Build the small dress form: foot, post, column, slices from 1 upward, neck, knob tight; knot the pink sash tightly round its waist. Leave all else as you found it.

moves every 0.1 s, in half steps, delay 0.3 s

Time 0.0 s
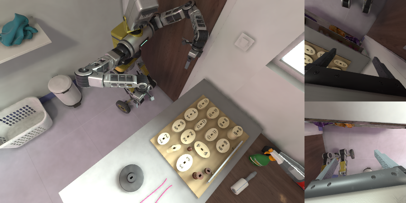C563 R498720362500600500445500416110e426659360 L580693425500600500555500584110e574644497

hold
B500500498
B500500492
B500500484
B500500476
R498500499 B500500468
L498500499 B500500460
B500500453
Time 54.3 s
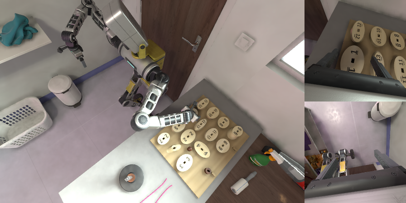C563 R384720437500600500434500575110e401659507 L594745355553570547566500425099e499682310

L500520500
hold
hold
L500500500499500502460
L500500500500500500460
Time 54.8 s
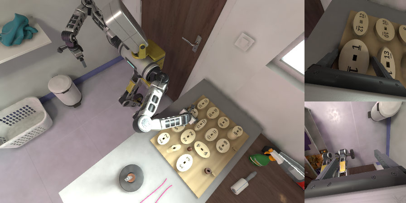C563 R384720437500600500434500575110e401659507 L594753355553570547566500425099e501686309

L500500500500500500460
L500500500500500500490
L500500500500500500490
L500500500500500500490
hold
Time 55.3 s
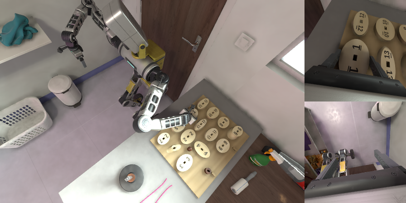C563 R384720437500600500434500575110e401659507 L594753354553571547566500425083e501686309

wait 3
L500478500
L500450500
L497420496500502500500
L493406483500508500500
L479422444500528500500
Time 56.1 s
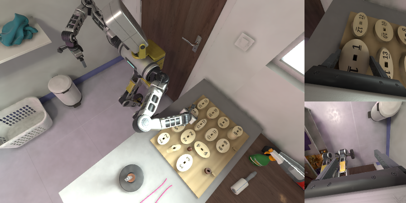C563 R384720437500600500434500575110e401659507 L594750354553571547566500425083e501685310

L463450402501548498500
L452470379501560498500
L451480372500562500500
L449482371500562500500e446464562
L448484370500564500500
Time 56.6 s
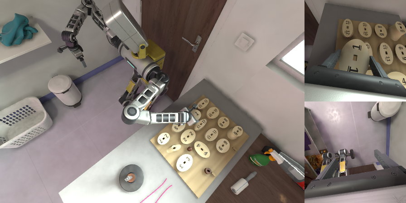C563 R384720437500600500434500575110e401659507 L586730336565571528539500408083e480675323

L446484369499564502500
L445482371499562502500
L442476376498562499500
L439468386498564499500
L435452404499564502500
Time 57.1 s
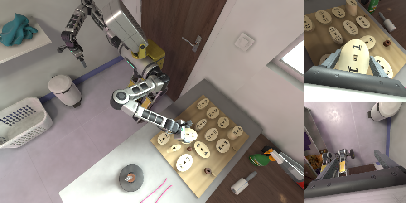C563 R384720437500600500434500575110e401659507 L573726304570571491487500401083e472667334

L431432424499562502500e550382555
L427412445500562500500e556382576
L425398462500564500500e554398588
L425392471500564500500
L423392474500564500500
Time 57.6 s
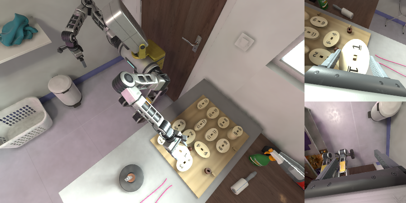C563 R384720437500600500434500575110e401659507 L556713278553571453434500425083e478644345

L421390475500562500500
L422390476499562502500
L422390478499562502500
L422390478502564501500
L422390480502562501500e538484501
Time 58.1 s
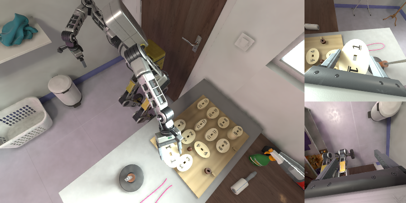C563 R384720437500600500434500575110e401659507 L533680270514571431402500480083e493622370

L421394480499562502500e515498476
L413406469499562502500e502508447
L405424453500560500500e504514421
L403464435500552500500e507522407
L406498420499540502500
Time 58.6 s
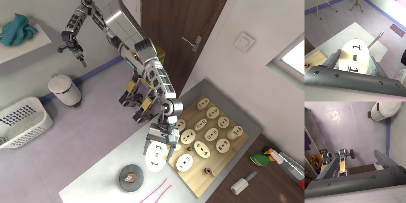C563 R384720438500600500434500575110e401659507 L511651264473571435408500538083e501619367

L423514427501528503500
L445516445501518503500
L471510469498510504500
hold
hold
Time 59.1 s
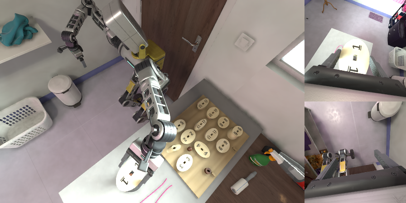C563 R384720437500600500434500575110e401660507 L489648247453571448426500568083e504626345

hold
L495508497501506498500
L492516498501512498500
L495524497501510498500
L498528499
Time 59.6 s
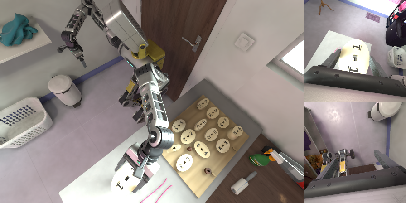C563 R384720437500600500434500575110e401660507 L488648246451570449428500569083e504626344

L500526500
L500522500
L500514500
hold
hold
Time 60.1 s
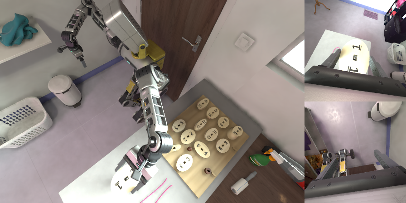C563 R384720437500600500434500575110e401660507 L487655245449571452432500573083e504627342

hold
hold
L500526500
L500554500
L500580500
L500594500
